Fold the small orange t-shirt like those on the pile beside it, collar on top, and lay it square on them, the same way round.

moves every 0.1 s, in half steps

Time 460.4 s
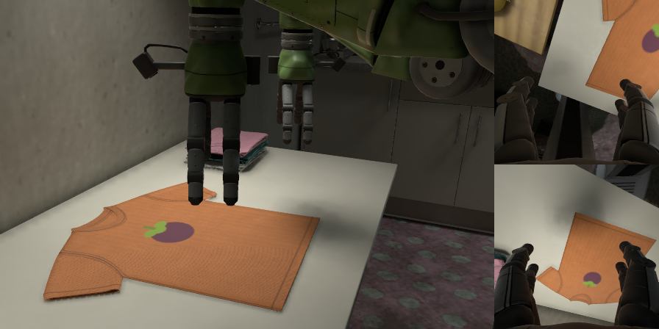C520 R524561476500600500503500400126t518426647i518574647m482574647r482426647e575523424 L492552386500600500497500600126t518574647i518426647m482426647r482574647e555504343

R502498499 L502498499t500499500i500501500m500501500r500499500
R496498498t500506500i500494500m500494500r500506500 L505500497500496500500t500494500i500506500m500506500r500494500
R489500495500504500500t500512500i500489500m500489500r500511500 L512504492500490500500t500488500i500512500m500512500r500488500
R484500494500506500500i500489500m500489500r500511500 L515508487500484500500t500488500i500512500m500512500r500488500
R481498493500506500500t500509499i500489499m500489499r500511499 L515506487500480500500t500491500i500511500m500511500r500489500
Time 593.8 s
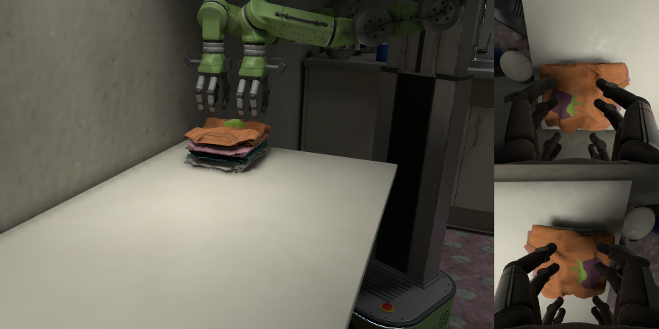C520 R476575587499600497535503594058t519463647i518537646m482537647r482463647e541522631 L505575576499600497465497406057t519536647i518463647m482462647r482537646e583518580

R499492488496500501500t500505500i500495500m500495500r500505500 L498492487497500502500t500495500i500505500m500505500r500495500
R499494488t500506500i500495500m500495500r500505500 L498494487497500502500t500495500i500505500m500505500r500495500
R498494487497500502500t500506500i500495500m500495500r500505500 L499494488497500502500t500495500i500505500m500505500r500495500
R498496487497500502500t500506500i500495500m500495500r500505500 L499496488497500502500t500495500i500505500m500506500r500495500
R498494487495500503500t500506500i500495500m500495500r500506500 L498496487496502501500t500495500i500505500m500506500r500495500
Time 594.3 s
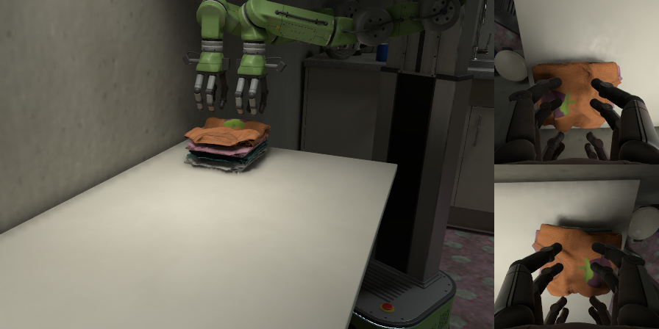C520 R475574583498600494535506594042t519472647i518530647m482530647r482470647e540521630 L504574573498600494466493406043t519528647i518470647m482469647r482530646e582517580

R498496487t500506500i500495500m500495500r500506500 L498496487494502502500t500495500i500505500m500506500r500495500
R499498488496500501500t500506500i500495500m500495500r500506500 L497496488495500503500t500495500i500506500m500506500r500496500
R498500487496500501500t500506500i500495500m500495500r500506500 L498498487495500503500t500495500i500505500m500506500r500496500
R498500487494500502500t500506500i500495500m500495500r500506500 L498500487t500495500i500505500m500506500r500496500
R498500487495500503500t500506500i500495500m500495500r500506500 L499502488496500501500t500495500i500506500m500506500r500496500
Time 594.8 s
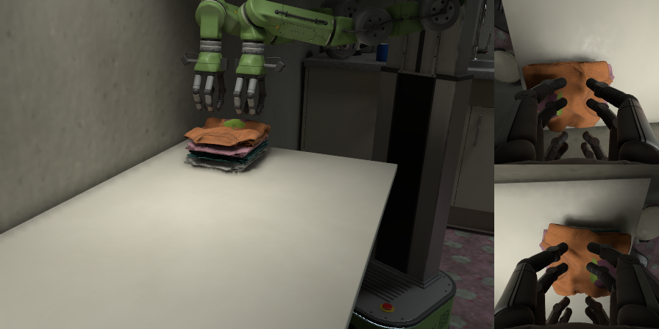C520 R473574580497599490534510593026t519481647i518523647m482523647r482479647e539522629 L502574569496599490465489407027t519521647i518477647m482478647r482524646e582517579

R499500488495502503500t500506500i500495500m500495500r500506500 L498502487494500502500t500495500i500505500m500506500r500496500
R499502488495500503500t500506500i500495500m500495500r500506500 L498502487495500503500t500495500i500506500m500506500r500496500
R499502488t500506500i500495500m500495500r500506500 L499502488497500502500t500495500i500506499m500506499r500496500
R499504488496500501500t500506500i500495500m500495500r500506500 L499502488497500502500t500495500i500506499m500506499r500496500
R498504489496500501500t500506500i500495500m500495500r500506500 L499504488495500503500t500495500i500505500m500506500r500496500
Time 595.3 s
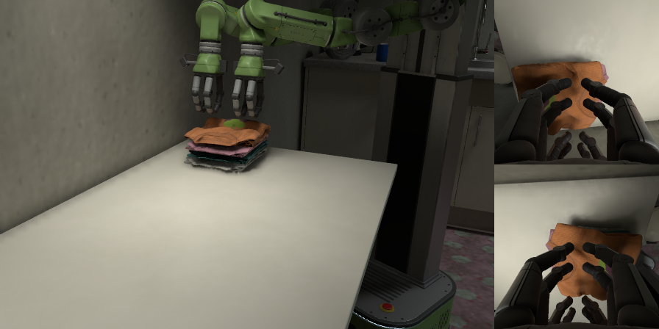C520 R472575577495599486534514593010t519490647i518516647m482516647r482487647e539523628 L501575566495599486465485408012t519513646i518486646m482486647r482518646e582517579

R498504489494500502500t500506500i500495500m500495500r500506500 L499504488t500495500i500504500m500505500r500496500
R498504489i500495500m500495500r500506500 L500506490496500501500t500495500i500504500m500505500r500496500
R500506490497500502500i500495500m500494500r500506500 L499504488496500501500t500495500i500505500m500505500r500496500
R500504490497500502500i500495500m500494500 L499504491497500502500t500496500m500505500r500496500
R501502494i500495500m500494500 L501502494i500504500r500496500
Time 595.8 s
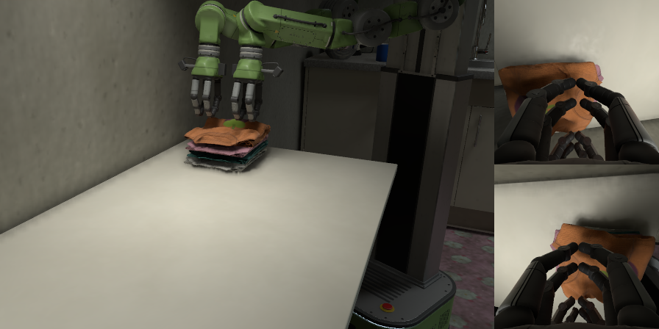C520 R471577574494598483534518592000t519496647i518510647m482509647r482495647e539524628 L500577563493598482465481408000t519506647i518491647m482493647r482513646e581518578

Ri500494499 L503500498i500505500r500496500
Rt500503498i500495498m500495497r500506497 Lr500496500
Rt500503498i500497498m500496497r500505497 Lr500495500
Ri500497498 Lr500495500
Rt500504498i500495497m500494497r500506497 Lm500502499r500499499
